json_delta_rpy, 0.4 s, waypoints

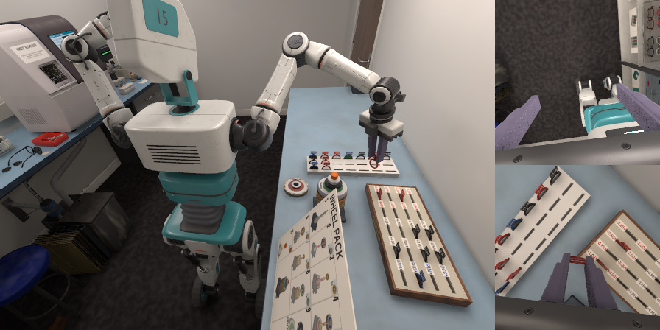R 161 -646 164, 11 -15 -98, -82 -57 0, 25. L 335 164 433, 0 0 -100, 0 -100 0, 128. Base. Camera -566 -377 700, 75 22 -62, 20 -97 -11

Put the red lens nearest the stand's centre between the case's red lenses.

{"right": {"position": {"x": -57.6, "y": -47.8, "z": -16.6}, "rotation": {"roll": -0.6, "pitch": 0.1, "yaw": -24.6}, "grip": 0.00}, "left": {"position": {"x": -0.1, "y": -0.3, "z": 0.1}, "rotation": {"roll": 0.1, "pitch": 0.0, "yaw": 0.0}}, "base": {"forward": -0.1, "left": -0.1, "turn_left": 0.0}}
